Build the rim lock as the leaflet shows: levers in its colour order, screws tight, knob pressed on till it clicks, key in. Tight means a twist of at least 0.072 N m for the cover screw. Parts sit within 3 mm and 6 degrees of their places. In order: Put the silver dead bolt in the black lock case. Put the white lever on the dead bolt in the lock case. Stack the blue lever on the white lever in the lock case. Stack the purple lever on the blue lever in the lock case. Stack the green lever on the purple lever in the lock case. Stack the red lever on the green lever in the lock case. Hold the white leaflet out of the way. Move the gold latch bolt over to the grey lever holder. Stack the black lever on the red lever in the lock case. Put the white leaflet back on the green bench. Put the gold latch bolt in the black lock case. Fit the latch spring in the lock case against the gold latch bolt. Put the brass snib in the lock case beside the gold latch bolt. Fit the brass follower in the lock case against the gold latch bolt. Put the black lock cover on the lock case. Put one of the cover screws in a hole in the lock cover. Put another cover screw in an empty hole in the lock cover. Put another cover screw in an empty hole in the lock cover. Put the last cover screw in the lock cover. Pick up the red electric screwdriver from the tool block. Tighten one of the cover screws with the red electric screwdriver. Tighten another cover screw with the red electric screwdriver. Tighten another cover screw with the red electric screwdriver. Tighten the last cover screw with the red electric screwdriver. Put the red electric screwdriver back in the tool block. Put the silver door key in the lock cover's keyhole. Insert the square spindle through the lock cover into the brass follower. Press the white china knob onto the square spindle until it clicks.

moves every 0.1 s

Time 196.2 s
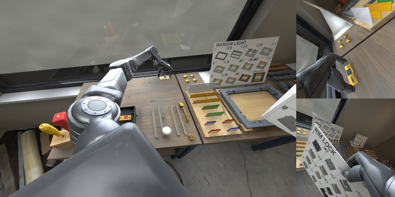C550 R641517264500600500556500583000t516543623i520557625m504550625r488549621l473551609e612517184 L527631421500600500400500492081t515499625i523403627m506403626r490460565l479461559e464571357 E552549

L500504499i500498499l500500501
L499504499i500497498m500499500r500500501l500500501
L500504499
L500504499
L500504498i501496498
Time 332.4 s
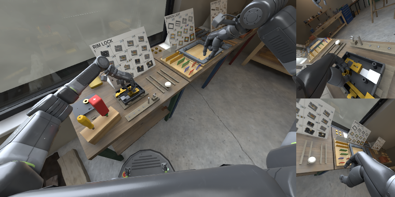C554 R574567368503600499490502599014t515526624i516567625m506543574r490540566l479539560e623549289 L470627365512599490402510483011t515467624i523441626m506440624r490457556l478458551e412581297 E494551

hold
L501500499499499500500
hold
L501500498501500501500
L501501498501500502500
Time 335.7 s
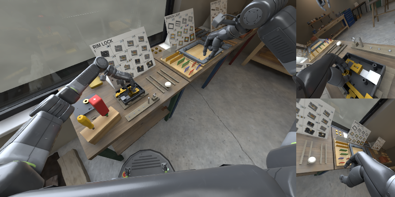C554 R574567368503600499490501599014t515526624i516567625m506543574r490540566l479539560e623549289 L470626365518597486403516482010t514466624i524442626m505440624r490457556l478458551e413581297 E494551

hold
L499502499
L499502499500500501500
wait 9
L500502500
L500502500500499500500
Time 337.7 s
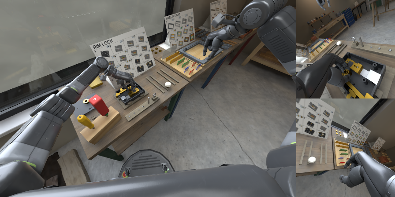C554 R574567368503600499490501599014t515526624i516567625m506543574r490540566l479539560e623549290 L470627365518598487403515481010t515466624i524441626m505441624r490457556l478458551e413581298 E494551

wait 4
L500503500
hold
hold
hold
L499503500500500501500
hold
L499503500501500502500
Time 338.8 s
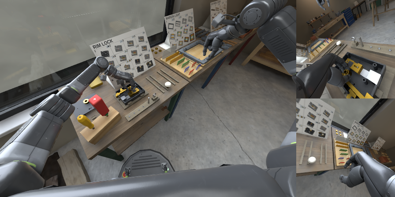C554 R574567368503600499490502599014t515526624i516567625m506543574r490540566l479539560e622549290 L470627365517598487403514481010t515466624i524441626m505441624r490457556l478458551e413581298 E494551

L499503499i497514495m501509496
L499503499501500503500
L500503499501500504500
L500502499501500503500
L500503499501500502500
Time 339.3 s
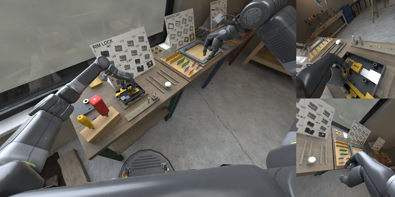C554 R574567368503600499490502599014t515526624i516567625m506543574r490540566l479539560e623549290 L470627365513599489402510482010t515466624i525442626m506440625r490457556l478458551e413581298 E494551

L500503499501500502500
hold
hold
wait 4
L499502499t501484495i497509497m500507497
L499501498t500496499i499502499m500502499
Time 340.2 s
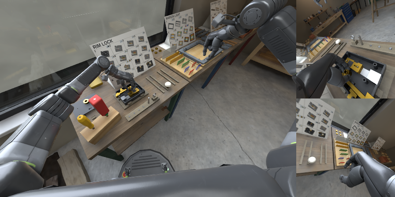C554 R574567368503600499490502599014t515526624i516567625m506543574r490540566l479539560e623549290 L470627365511599490402509482011t515467624i525442626m506440625r490457556l478458551e413581298 E494551

Lt500501500i500499500m500499500
L499501499t500501500i500498500m500498500
Lt500501499i500497500m500498500
Lt500501499i500496500m500497500
L499498499t501502500i501496500m500497500
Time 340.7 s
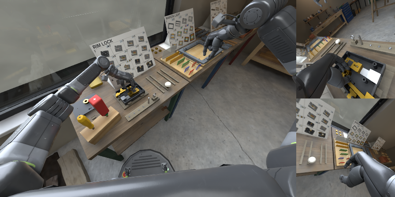C554 R574567368503600499490502599014t515526624i516567625m506543574r490540566l479539560e623549289 L470627365511599490402509482016t514470624i524440625m506438625r490457556l478458551e412581297 E494551

L499493499t501502500i501495501
L499487499t500502500m500501500
L499482499t500501500i501496501m500501500
L498480500t500499500i500499500
L498481500i499499499r500500503l500500503
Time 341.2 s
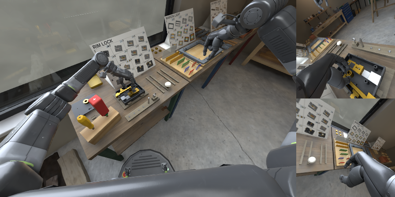C554 R574567368503600499490501599014t515526624i516567625m506543574r490540566l479539560e623549289 L469621365511599490402509482021t515472624i526435626m506437625r490457556l478458551e411578298 E494551

L498486500i498500499m500499500r500501504l501502505
L499490500i499500500r500502507l501502506
L499494499i499501500l500501503
Lr500500503l500500502
Lr500500502l500500502
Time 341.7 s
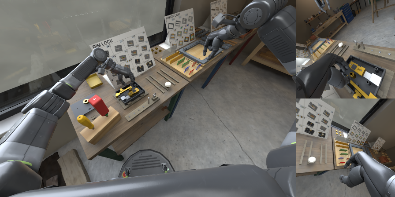C554 R574567368503600499490502599014t515526624i516567625m506543574r490540566l479539560e623549289 L469616365511599490402509482020t515471624i524436625m506436625r490459564l478460558e411577298 E494551

hold
hold
Lr500501501l501501501
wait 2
E509500
E532500
E563500
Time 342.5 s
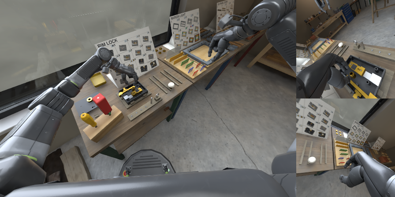C554 R583567363502600499496502600014t515526624i516567625m506543574r490540566l479539560e626549281 L478617367510599489401509488020t515471624i523436625m506436625r490460566l479461560e415577304 E498551

E587500
E593500
E575500
hold
hold
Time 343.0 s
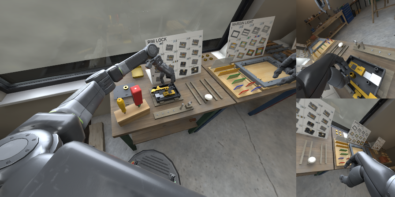C554 R625567323502600498534502594014t515526624i516567625m506543574r490540566l479539560e635549231 L530617366505599486404509526020t515471624i523436625m506436625r490460566l479461560e448577331 E520551

hold
hold
hold
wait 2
L494499500500499500500t500506500i500494500m501494500
L487499501501497500500t500512500i500488500m501488500
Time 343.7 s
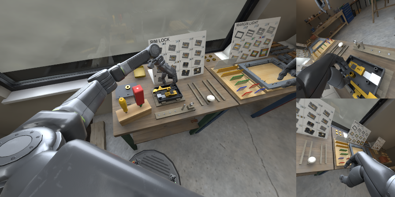C554 R626567321502600498535502594014t515526624i516567625m506543574r490540566l479539560e634549229 L530617366505599486404509527027t515474624i523432625m506432625r490460566l479461560e448577332 E521551

L476500503502495500500t500512500i500489500m500489500
L466499504502493500500e465500497
L456499505502492501500
L449500506502490502500i500499500
L447500506503489502500
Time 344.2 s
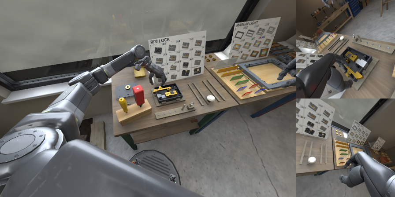C554 R626567321502600498535502594014t515526624i516567625m506543574r490540566l479539560e635549229 L510617369505599491401506513046t515484624i524423625m506423625r490460566l479461560e429577329 E521551

L447500506503489502500
L446500506503490502500
L447500506502490502500
L446500507502489502500e460490481
L447500507502489502500e463488481
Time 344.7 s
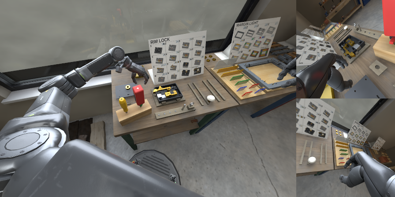C554 R626567322502600498535502594014t515526624i516567625m506543574r490540566l479539560e635549229 L482617373503600497400502493046t515484624i524423625m506423625r490460566l479461560e407575320 E521551

L449501506502490502500e467488480
L452502505502491502500
L461505504502492502500
L470509503502494502500
L482510502501496501500
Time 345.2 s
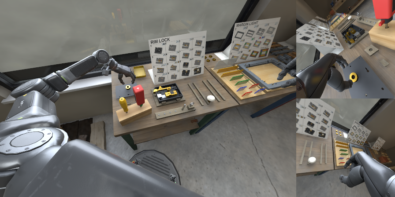C554 R626567322502600498535502594014t515526624i516567625m506543574r490540566l479539560e635549230 L462621375500600500402500479046t515484624i524423625m506423625r490460566l479461560e394570311 E521551

L490510501
L497509500
L500506500
L500502499
hold
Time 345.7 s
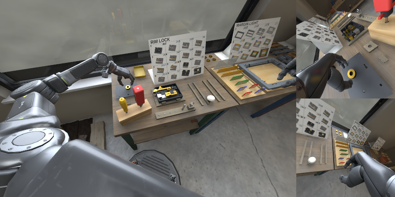C554 R626567322502600498535502594014t515526624i516567625m506543574r490540566l479539560e635549229 L460624376500600500402500478046t515484624i524423625m506423625r490460566l479461560e393571310 E521551

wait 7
L501499499
hold
hold
hold
L501501498500499500500
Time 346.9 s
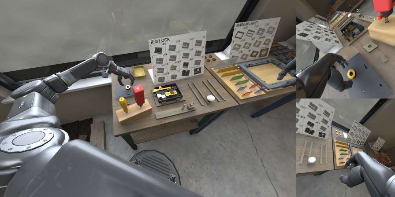C554 R626567322502600498535502594014t515526624i516567625m506543574r490540566l479539560e635549229 L461624376500600500402500478046t515484624i524423625m506423625r490460566l479461560e393571310 E521551

L501503497500498500500
L500508497
L500512498500499500500
L500513498
L500509499
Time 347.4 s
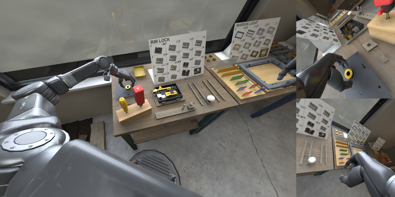C554 R626567322502600498535502594014t515526624i516567625m506543574r490540566l479539560e635549230 L461629375500600500403500476046t515484624i524423625m506423625r490460566l479461560e393573309 E521551

L500505499
hold
hold
hold
Lt500495500i500505500m500504500
hold
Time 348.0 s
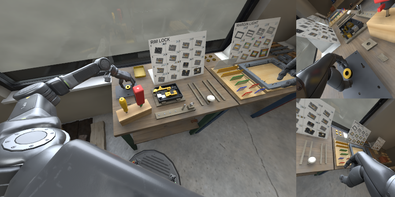C554 R626567322502600498535502594014t515526624i516567625m506543574r490540566l479539560e635549230 L461631375500600500403500476041t515481624i524426625m506425625r490460566l479461560e393573309 E521551

Li500505500m500504500
Lt500497500i500505500m500504500
Lt500497500i500505500m500504500
Lt500497500i500505500m500504500
Lt500500501i500505500m500504500
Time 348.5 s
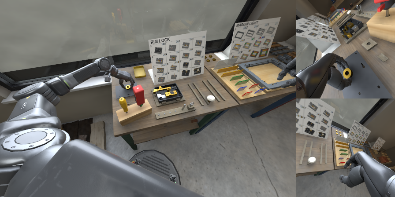C554 R626567322502600498535502594014t515526624i516567625m506543574r490540566l479539560e635549230 L461631375500600500403500476030t515478624i524433625m506432625r490460566l479461560e393573309 E521551

Lt500502500i500505500m500504500
Li500501500m500504501
Lm500504501
Lt501492499i499505499m500502499
Lt502476494i498512496m500509495r500500498l500500498
Lt503469490i498516494m500513493r500500497
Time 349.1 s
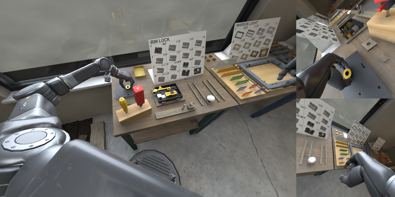C554 R626567322502600498535502594014t515526624i516567625m506543574r490540566l479539560e635549229 L461631375500600500403500476026t515477624i523436625m506435625r490460565l479461559e393573309 E521551

Lt503471491r500500497l501500497
L499497499i498516495m499513495r500500497
L499494499t502468489i497518494m499515494r500500497l501499497
L500490499t503464486i497520493m499517493r500500497
L500484500t502468488i497518493m500515493r500500497l500500498
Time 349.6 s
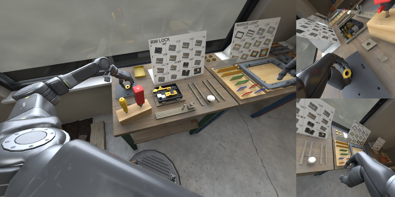C554 R626567322502600498535502594014t515526624i516567625m506543574r490540566l479539560e635549229 L461629375499600500403499476024t515476624i524437625m506436625r490460560l479460555e393573309 E521551

L500480500t503464485i497519492m500516492r500499497l500500498
L501477499t504460483i496520492m499518491l500500498
L501480498r500499498l500499498
L500486499t506461483
L500492499r500499499l500499499
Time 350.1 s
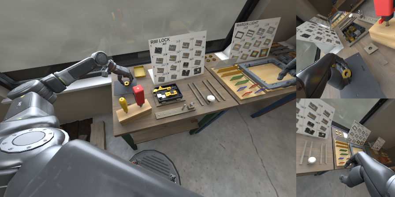C554 R626567322502600498535502594014t515526624i516567625m506543574r490540566l479539560e635549229 L461621375500600500403500476023t514475624i522438625m504436625r490459557l479459552e392570309 E521551

hold
hold
Lt502473486i499516493m501515493r499499499l500499499
L499501499t502482491i499516493m500506499
Lt498515508i502495503m501489508r500502510l501502509
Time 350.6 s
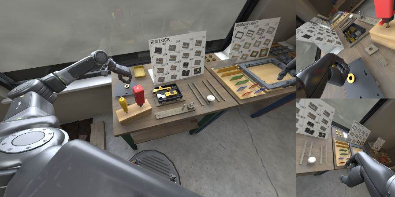C554 R626567322502600498535502594014t515526624i516567625m506543574r490540566l479539560e635549230 L461620375500600500403500476000t517451617i523446623m505453618r490458556l478458551e392570310 E521551

L500500499t498511507i500499502m501493507l501503509
Lt498508506i500501502m501495506
Lt499503502i500501501m501497502r500500502
L499500500500501500500t500509500i500491499m500490500
L497502501500502500500t500514500i500484500m500485500
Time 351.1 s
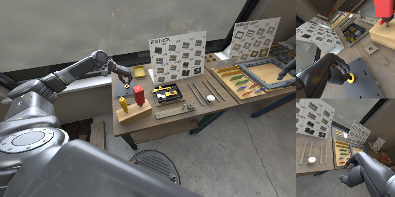C554 R626567322502600498535502594014t515526624i516567625m506543574r490540566l479539560e635549230 L461621375500600500403500477007t515464624i524443626m506442626r490460566l479461560e392570310 E521551

L496504503500503500500t500518500i500483500m500483500
L495506504500505500500t500514500i500486500m500487500
L495506504500505499500
L496504502500504500500
L497502501m500499500
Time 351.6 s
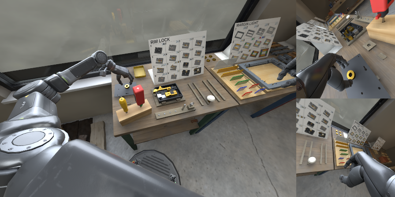C554 R626567322502600498535502594014t515526624i516567625m506543574r490540566l479539560e635549229 L459624377500600500401500484045t515483624i524423625m506423625r490460566l479461560e394572311 E521551

L499500500501501500500
hold
hold
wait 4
L500500499
L500501499
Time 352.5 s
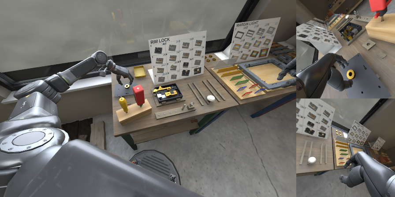C554 R626567322502600498535502594014t515526624i516567625m506543574r490540566l479539560e635549229 L459624377500600500401500484045t515483624i524423625m506423625r490460566l479461560e394572311 E521551

L500503500
L499504500
L499504499
L500504499
L500505499
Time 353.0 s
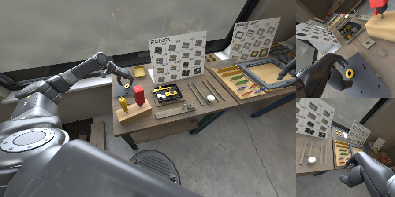C554 R626567322502600498535502594014t515526624i516567625m506543574r490540566l479539560e635549229 L458627377500600500401500484045t515483624i524423625m506423625r490460566l479461560e395573311 E521551

L500505499
L500504499
L500504499
L499505499
L499504499
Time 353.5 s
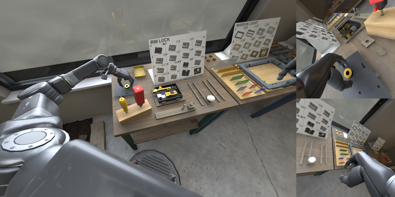C554 R626567322502600498535502594014t515526624i516567625m506543574r490540566l479539560e635549229 L458630377500600500401500484045t515483624i524423625m506423625r490460566l479461560e395574311 E521551

L500503499
L500502499
hold
hold
Lt500496500i500504500m500504500
Lt500495500i500505500m500505500
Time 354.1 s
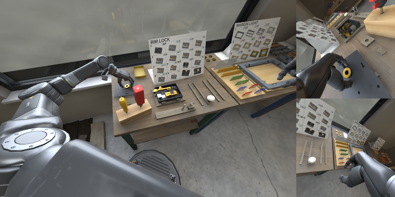C554 R626567322502600498535502594014t515526624i516567625m506543574r490540566l479539560e635549230 L458631377500600500401500484044t515483624i524424625m506424625r490460566l479461560e395575311 E521551

Lt500495500i500505500m500505500
Lt500495500i500505500m500505500
Li500505500m500505500
Lt500496500i500505500m500505500
Lt500495500i500505500m500502500
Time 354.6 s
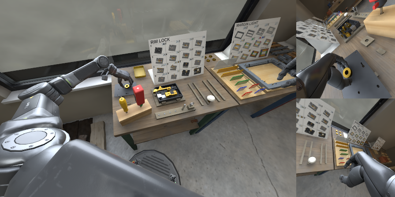C554 R626567322502600498535502594014t515526624i516567625m506543574r490540566l479539560e635549230 L458631377500600500401500484031t515477624i524432626m506432626r490460566l479461560e395575311 E521551

Lt500495500i500501500m500500499
Lt500498499i500502499m500502499
Lt501482495i499510497m500510497r500499498l500500499
Lt503468488i498518495m499517494r500500497l501500497
Lt504460482i497521492m499520491r500500497
Lt504461483r500500497l501499497
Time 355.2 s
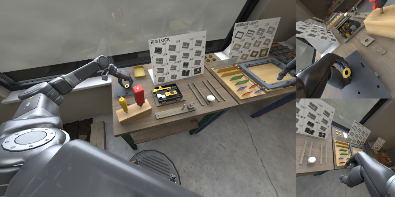C554 R626567322502600498535502594014t515526624i516567625m506543574r490540566l479539560e635549230 L458631377500600500401500484024t516474624i525435625m506434625r490460563l479461557e395575311 E521551

Lt504461482i496521492m500520491r500500497
Lr500500497l500500498
Lr500500497l500500498
hold
Lr500499497l500499498
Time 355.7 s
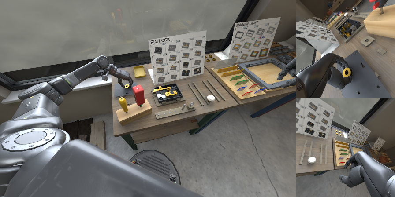C554 R626567322502600498535502594014t515526624i516567625m506543574r490540566l479539560e635549230 L458631377500600500401500484024t517473624i524435625m507434625r490460559l479460554e395575311 E521551

hold
hold
Lt501462483r499499499l500499499
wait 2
L500498499r500498499l500499499
L500496499
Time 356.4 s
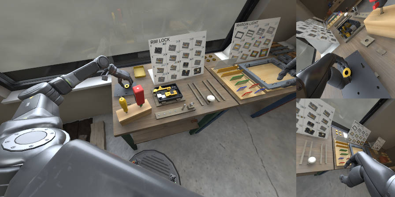C554 R626567322502600498535502594014t515526624i516567625m506543574r490540566l479539560e635549229 L458631377500600500401500484024t517473624i524435625m507434625r490457556l478458551e395575311 E521551

L500493499
L500489500500500500500
L500487500
L500488499i497519493
L500489499
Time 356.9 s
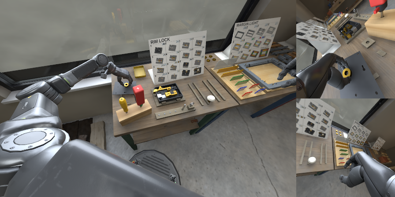C554 R626567322502600498535502594014t515526624i516567625m506543574r490540566l479539560e635549229 L458627377500600500401500484023t514473624i524436625m507434625r490457556l478458551e395574310 E521551

L500491499
hold
hold
Lt505461482
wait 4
L501496499t506463483i498518493
L501494499t505464485i498517494m498520492
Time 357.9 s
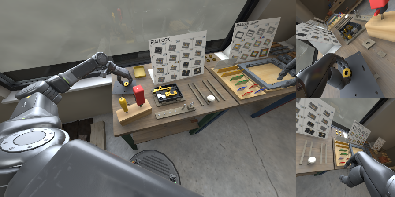C554 R626567322502600498535502594014t515526624i516567625m506543574r490540566l479539560e635549229 L459626377500600500401500484023t515473624i525436625m507434625r490457556l478458551e395573310 E521551

L500492499t505465485m498519492
L499490499i496516494
L500490499t504466486
L500490499m499518492
L500491499
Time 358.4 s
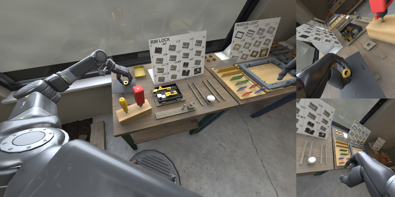C554 R626567322502600498535502594014t515526624i516567625m506543574r490540566l479539560e635549229 L458622377500600500401500484023t515473624i524436625m506434625r490457556l478458551e394572311 E521551

L500493499
hold
hold
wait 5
L503497499
L507496498
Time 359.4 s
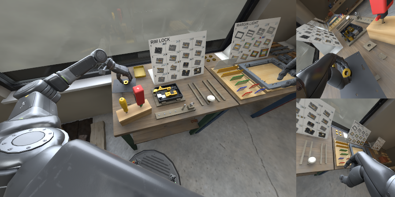C554 R626567322502600498535502594014t515526624i516567625m506543574r490540566l479539560e635549229 L459622377500600500401500484023t515473624i524436625m506434625r490457556l478458551e394572311 E521551

L512496497499499500500
L517496497
L524495496499499500500
L529495495499498501500
L533494495499497500500e513502510
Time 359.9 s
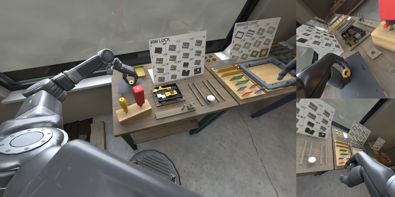C554 R626567322502600498535502594014t515526624i516567625m506543574r490540566l479539560e635549229 L470621376500600498402499482023t515473624i524436625m506434625r490457556l478458551e398573314 E521551

L536494495e515502511
L537494495500498500500e517503512
L538494494499497500500e519504513
L538494494499497500500
L538493495499498500500
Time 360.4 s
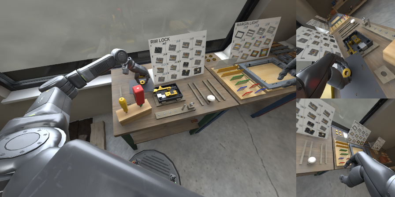C554 R626567321502600498535502594014t515526624i516567625m506543574r490540566l479539560e635549229 L490619373500600497403499477023t515473624i524436625m506434625r490457556l478458551e407575320 E521551

L537494495499498500500
L537494495499497500500t503467487m500517493
L537494494
L537494494500498499500
L537494495499497499500
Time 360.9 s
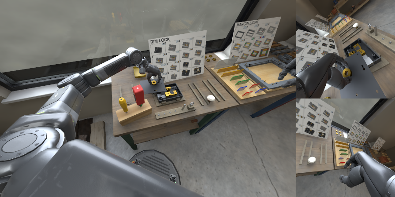C554 R626567321502600498535502594014t515526624i516567625m506543574r490540566l479539560e635549229 L509617371501600496404499473024t515473624i524436625m506434625r490457556l478458551e420577326 E521551

L538494495
L538493495499497500500
L537495494e529497508
L535495495500498499500
L531496496500498499500
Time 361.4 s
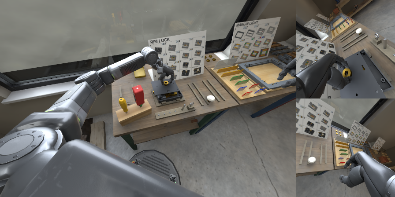C554 R626567321502600498535502594014t515526624i516567625m506543574r490540566l479539560e634549229 L529616369501600494405499469024t515473624i524436625m506434625r490457556l478458551e435577330 E521551

L525498496499498500500
L520498497499498500500
L514501497
L508502498
L504502498
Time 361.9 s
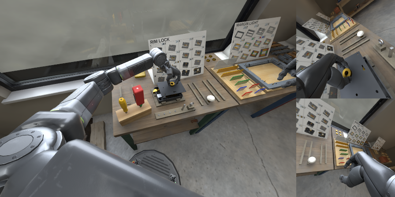C554 R626567321502600498535502594014t515526624i516567625m506543574r490540566l479539560e634549229 L537617368501600493406499467023t515473624i524436625m506434625r490457556l478458551e444578331 E521551

L501502499
hold
L499500500
hold
hold
